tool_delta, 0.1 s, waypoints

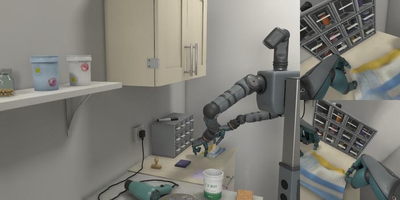R 420 576 1936, -32 94 -6, -85 -26 45, 0, tips 15 34 124, 19 47 124, 6 45 62, -10 43 56, -22 42 51. L 300 606 1788, 12 97 22, 83 2 -56, 28, tips 16 -18 123, 15 -78 125, 6 -44 73, -10 -40 65, -21 -40 57. Camera 621, 0 15 99, 100 1 0

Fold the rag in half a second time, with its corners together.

R500500500499500500501t500509497i500491496m500500500r501500500l500500500 L498499503502500500506t498508501i500502501m499500501r500499501l500500501
